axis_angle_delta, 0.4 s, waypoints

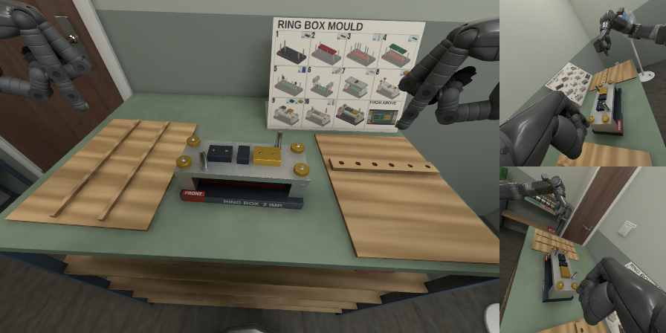R 404 -220 221, 13 32 -94, 60 73 33, 0, tips 21 44 80, 17 48 124, 6 44 74, -10 40 66, -23 39 59. L 465 197 221, 4 -34 -94, -36 87 -33, 0, tips 21 -44 80, 18 -46 124, 6 -43 75, -10 -41 67, -23 -38 60. Base. Head -4 30. Camera 225 -7 337, 69 -7 -72, -8 -100 2

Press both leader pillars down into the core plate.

right position: -0.1 0.0 0.2; thumb: 0.1 0.0 0.0; index: 0.0 0.0 0.0; middle: 0.0 0.0 0.0; ring: 0.0 0.0 0.0; little: 0.0 -0.1 0.0
left position: -0.1 0.0 0.2; thumb: 0.0 -0.1 0.0; index: 0.0 -0.2 0.0; middle: 0.0 0.0 0.0; ring: 0.0 0.0 0.0; little: 0.0 0.0 0.0
base: 0.0 0.0 0.0
head: 0.1 0.0
